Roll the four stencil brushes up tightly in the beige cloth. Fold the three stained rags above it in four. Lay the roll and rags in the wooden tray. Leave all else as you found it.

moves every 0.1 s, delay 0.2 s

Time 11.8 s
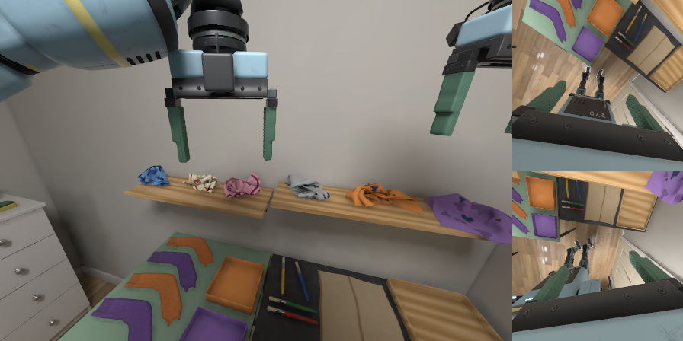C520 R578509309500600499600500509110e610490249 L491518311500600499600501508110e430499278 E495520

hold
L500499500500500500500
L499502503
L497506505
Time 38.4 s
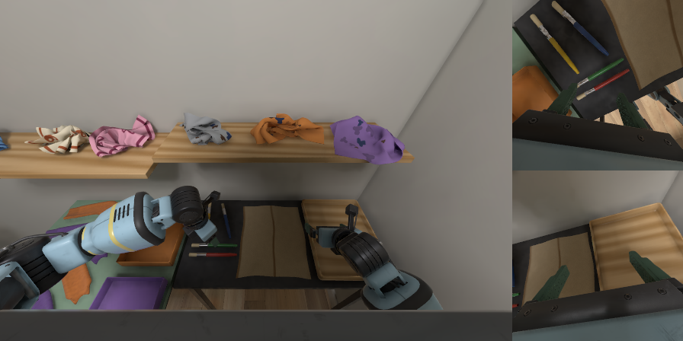C542 R559635327501571571600500499110e599623228 L461641322505599513569506428072e389590279 E500542

L499509501498515502500
L499510500498515502500
L500510501498515502500
L500509501498516502500
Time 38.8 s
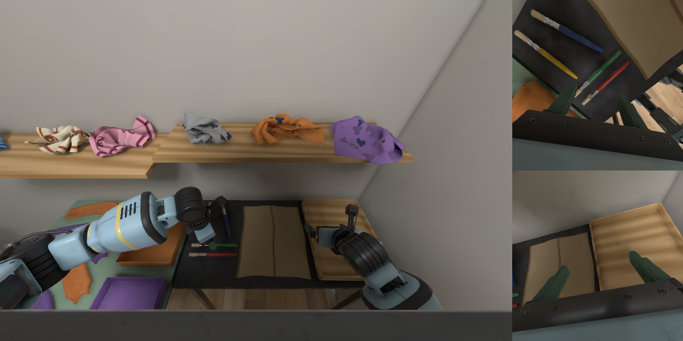C542 R559635327501571571600500499110e599623228 L461645322504600509550505414072e390590280 E500542

L499509501497516502500
L499509501497516502500e503496505
L499510501498515502500e503496505
L500510501498515502500
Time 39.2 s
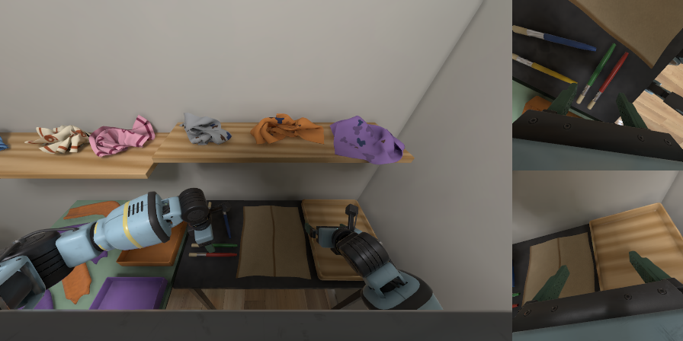C542 R559635327501571571600500499110e599623228 L461649323503600504528503404072e392589282 E500542

L500509500498515502500
L499507501499512501500
L499505501499509501500
L500503500
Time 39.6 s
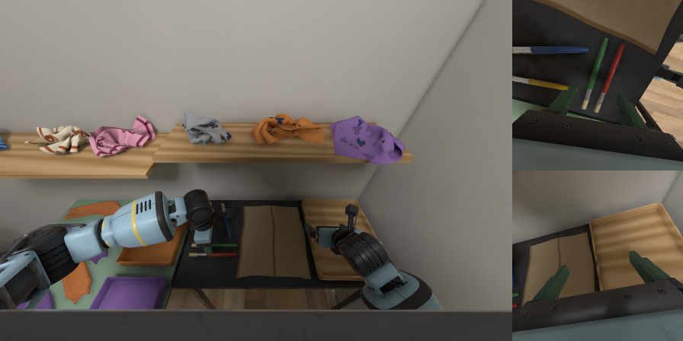C542 R559635327501571571600500499110e599623228 L461653323500600501505501400072e393589284 E500542

L500501500
hold
hold
L501517499
L502531498
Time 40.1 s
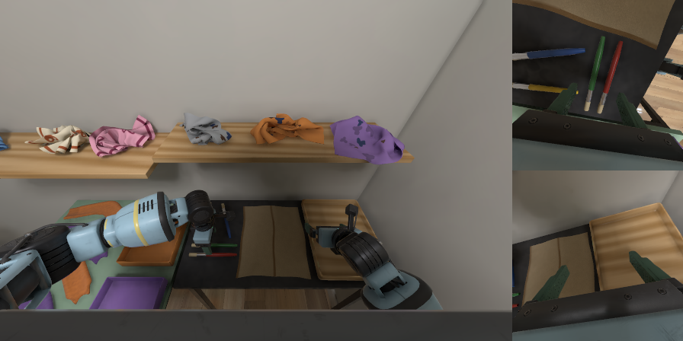C542 R559635327500571571600500499110e599623228 L461655323500600500499500400072e394589285 E500542

L501524498
L500507501
hold
hold
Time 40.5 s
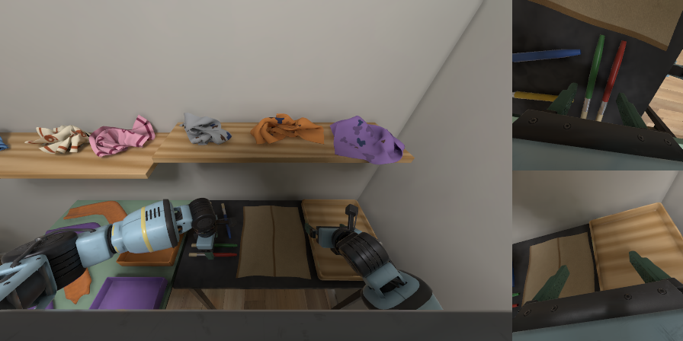C542 R559635327500571571600500499110e599623228 L461663322500600500500500400072e396592283 E500542

hold
L500501500
L500503500
L500505500
L500505500
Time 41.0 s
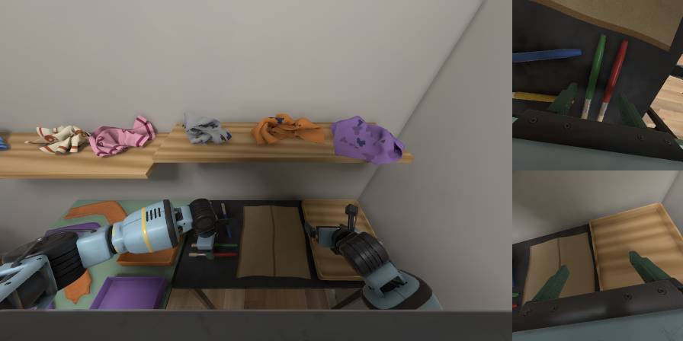C542 R559635327500571571600500499110e599623228 L461664323500600500500500400072e396592283 E500542

L500505500
L500505500
L500505499
L500504499
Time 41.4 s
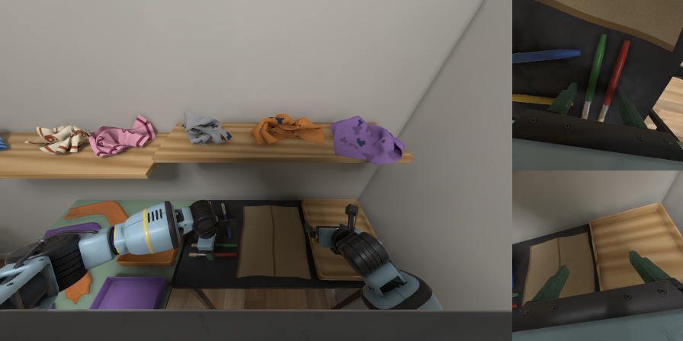C542 R559635327500571571600500499110e599623228 L461666323500600500500500400072e397593283 E500542

L500504500
L500505501
L500505500
L500504500
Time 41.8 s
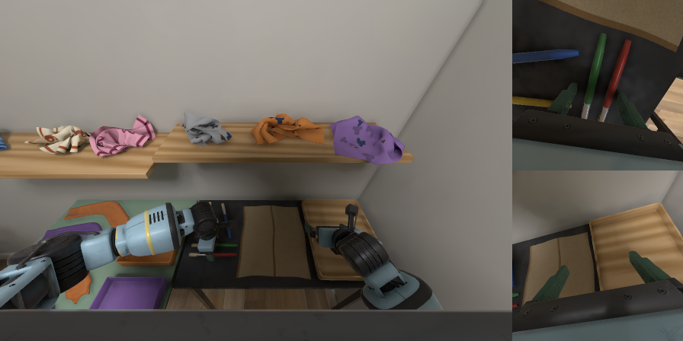C542 R559635327500571571600500499110e599623228 L461668323500600500500500400072e397594283 E500542

L500504500
L499505500
L500500500
hold
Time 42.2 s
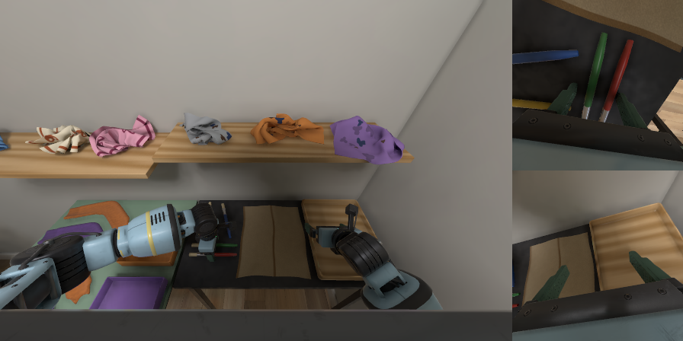C542 R559635327500571571600500499110e599623228 L461669323500600500500500400072e398595283 E500542

hold
hold
hold
hold
L499499499500501500497
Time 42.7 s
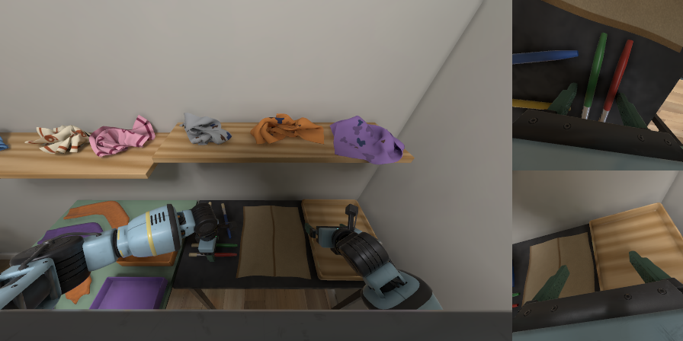C542 R559635327500571571600500499110e599623228 L461669323500600500500500400072e398595283 E500542

L499498499500501500496
hold
L500500500500500500497
L500500500
L500500500500500500497
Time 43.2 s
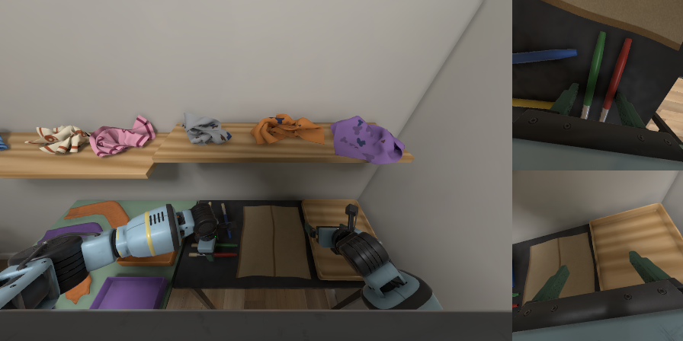C542 R559635327500571571600500499110e599623228 L461669322500600500499500400068e397594282 E500542

hold
L500500500500500500497
hold
L500500500500500500497
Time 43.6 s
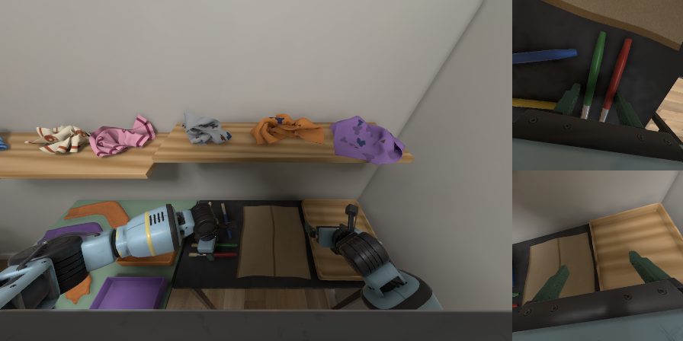C542 R559635327500571571600500499110e599623228 L461669322500600500499500400062e397594282 E500542

hold
L500500500500500500497
hold
L500500500500500500497
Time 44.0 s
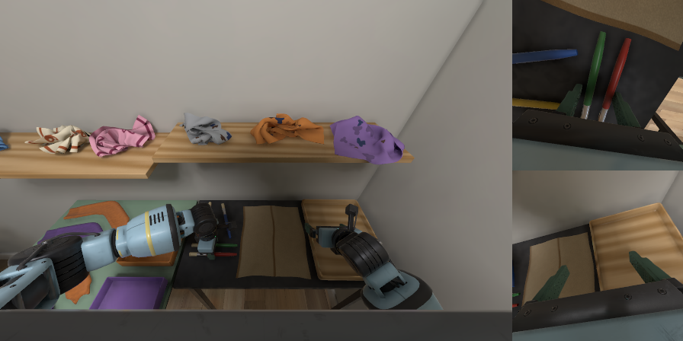C542 R559635327500571571600500499110e599623228 L461669322500600500499500400053e397594282 E500542

hold
L500500500500500500497
hold
L500500500500500500497
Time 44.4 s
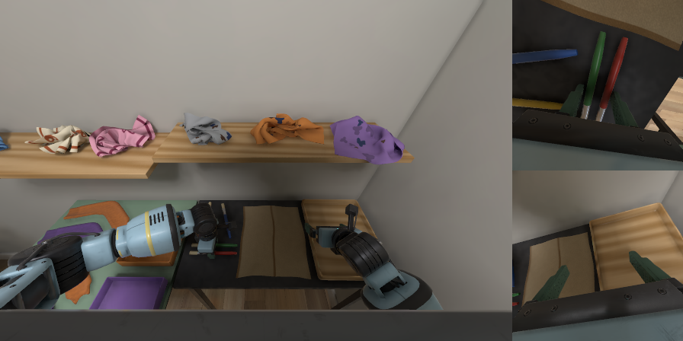C542 R559635327500571571600500499110e599623228 L461669322500600500499500400050e397594282 E500542

hold
L500500500500500500497
hold
L500500500500500500497
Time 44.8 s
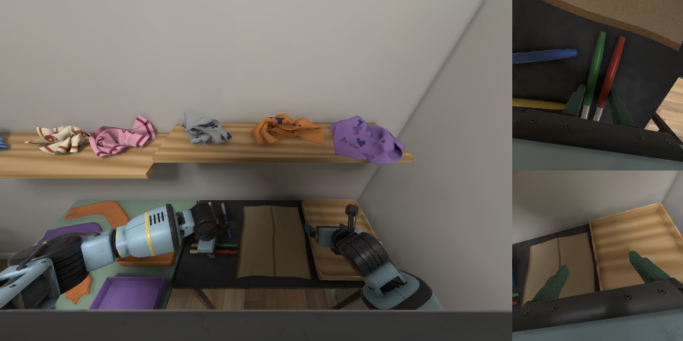C542 R559635327500571571600500499110e599623228 L461669322500600500499500400044e397594282 E500542

hold
L500500500500500500497
hold
L500500500500500500497
